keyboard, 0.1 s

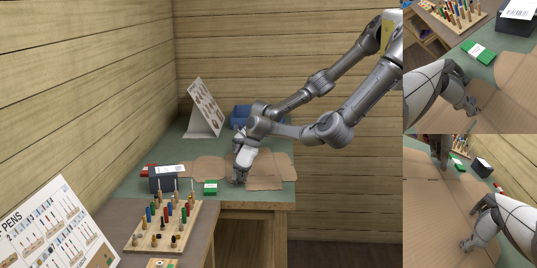R 157 702 2024, -1 100 0, -87 -1 -50, 49, tips 11 6 134, 16 95 135, 7 47 80, -11 43 71. L 116 707 1800, -9 92 39, 43 -31 85, 24, tips 15 -23 122, 16 -80 124, 6 -47 80, -11 -43 71. Base. Camera 720, -1 27 96, 100 5 0

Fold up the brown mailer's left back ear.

L> r3 i1 x1
